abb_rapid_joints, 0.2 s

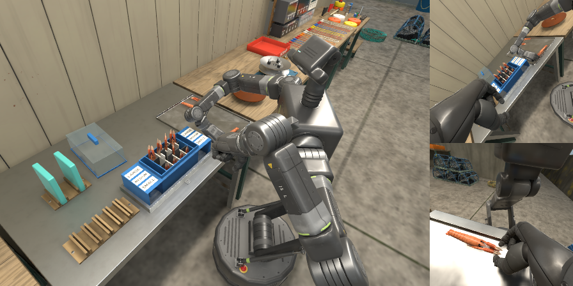R joints 71 39 -89 97 112 -101 -77, 290 -194 869, -26 -38 -89, -83 56 0, 12, tips 16 28 124, 15 65 125, 7 44 74, -10 41 66, -22 39 59. L joints -5 95 57 121 129 -91 -3, 261 302 1236, 0 0 -100, -65 76 0, 9, tips 15 -30 124, 16 -65 126, 6 -43 74, -10 -40 66, -21 -40 59. Torso joints 311. Base. Camera 300 783 1753, 2 -73 -68, -99 -9 7
T_ROB_R: MoveAbsJ [70.6,39.1,-89.4,96.9,111.8,-101.1,-77.0], vmax, fine, tool0;
T_ROB_R: g_MoveTo 11.6;
T_ROB_R: Set_thumb [15.5,27.9,124.1];
T_ROB_R: Set_index [15.4,65.2,125.2];
T_ROB_R: Set_middle [6.6,43.8,74.4];
T_ROB_R: Set_ring [-9.8,40.6,66.1];
T_ROB_R: Set_little [-21.6,39.3,59.3];
T_ROB_L: MoveAbsJ [-4.7,95.3,56.7,120.5,128.5,-90.9,-2.5], vmax, fine, tool0;
T_ROB_L: g_MoveTo 9.4;
T_ROB_L: Set_thumb [14.9,-29.6,124.3];
T_ROB_L: Set_index [15.5,-64.6,125.8];
T_ROB_L: Set_middle [6.4,-43.3,74.3];
T_ROB_L: Set_ring [-9.7,-39.9,66.0];
T_ROB_L: Set_little [-21.4,-39.5,59.1];
Set_torso [311.3];
Set_base [0.0,0.0,0.0];

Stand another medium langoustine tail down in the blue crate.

T_ROB_R: MoveAbsJ [70.6,39.2,-89.4,97.0,111.8,-101.1,-77.0], vmax, fine, tool0;
T_ROB_R: g_MoveTo 8.1;
T_ROB_R: Set_thumb [15.5,31.9,124.1];
T_ROB_R: Set_index [15.4,61.2,125.2];
T_ROB_R: Set_middle [6.5,43.8,73.6];
T_ROB_R: Set_ring [-9.8,40.6,66.2];
T_ROB_R: Set_little [-21.4,39.2,59.2];
T_ROB_L: Set_thumb [14.8,-29.6,124.3];
T_ROB_L: Set_index [16.1,-64.8,125.8];
T_ROB_L: Set_middle [6.3,-43.3,74.5];
T_ROB_L: Set_ring [-9.8,-40.6,65.5];
T_ROB_L: Set_little [-21.2,-39.5,58.5];
